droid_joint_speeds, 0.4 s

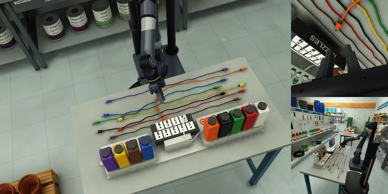R joints 20 -4 117 27 42 76, 406 -51 124, 52 14 -84, -80 41 -43, 24. Torso joints 378. Base. Camera 1222 -237 1443, -55 7 -83, 27 96 -10

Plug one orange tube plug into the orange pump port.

[0.52, 0.19, 0.17, 0.82, 0.09, -0.17, 0.78, 0.000, 0.000, 0.000, 0.000]
